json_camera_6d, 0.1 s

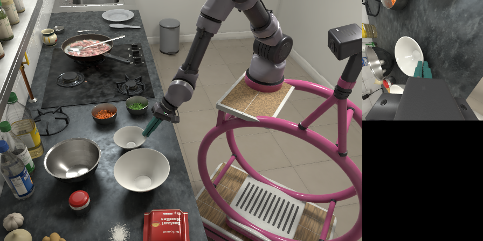R -138 51 1177, -58 71 39, 76 31 57, 3. Camera 871, 4 -76 -65
{"arm": {"position": [-0.138, 0.051, 1.177], "rotation": [-0.285, -0.633, 0.720, 0.760, 0.309, 0.572], "gripper": 0.003}}

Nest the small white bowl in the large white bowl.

{"arm": {"position": [-0.137, 0.052, 1.178], "rotation": [-0.284, -0.633, 0.720, 0.761, 0.308, 0.571], "gripper": 0.000}}
